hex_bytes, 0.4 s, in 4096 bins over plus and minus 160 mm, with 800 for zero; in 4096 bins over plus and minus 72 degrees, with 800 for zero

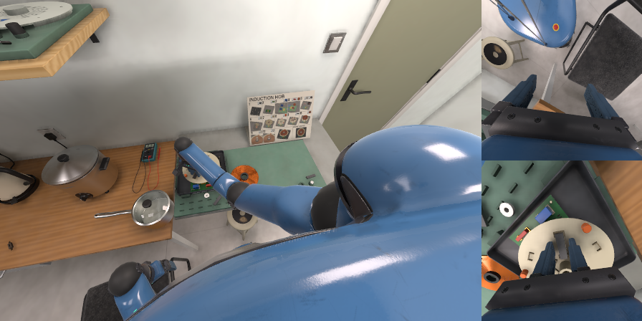R -238 739 433, 0 100 0, -94 0 34, 29. L -307 759 -14, 0 100 0, -79 0 -62, 94. Base. Camera 1620, 0 82 57, 100 0 0

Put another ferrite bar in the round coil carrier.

8BA6A96F87FF800843B19800800800800800800000800800800
